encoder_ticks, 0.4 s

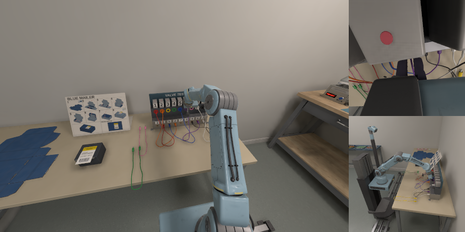R joints 14 46 18 73 -30 44 -3, 758 -49 153, 43 0 -90, -1 -100 0, 11. Torso joints 470. Base. Camera 23 170 671, 78 -14 -61, -17 -99 0
2211,2571,2254,2877,1712,2549,2009,11,470,0,0,2048

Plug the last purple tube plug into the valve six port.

2200,2608,2252,2810,1705,2574,1991,0,470,0,0,2048
